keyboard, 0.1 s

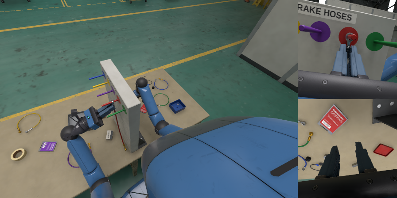R -8 832 675, -5 98 21, -86 6 -50, 34. L -136 534 373, 81 -34 48, 51 0 -86, 9. Base. Camera 1022, 6 78 63, 100 -8 0

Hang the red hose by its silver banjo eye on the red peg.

L> x9
